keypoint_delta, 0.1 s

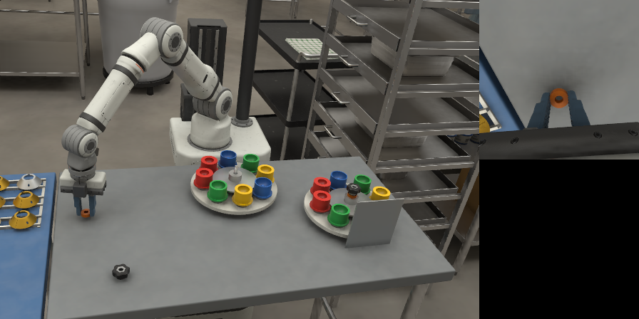R -343 887 1113, 0 100 0, 100 0 0, 25. Base. Camera 912, 5 52 85, 100 -10 0

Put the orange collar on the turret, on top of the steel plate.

R538475516507500500492500501 B500500500
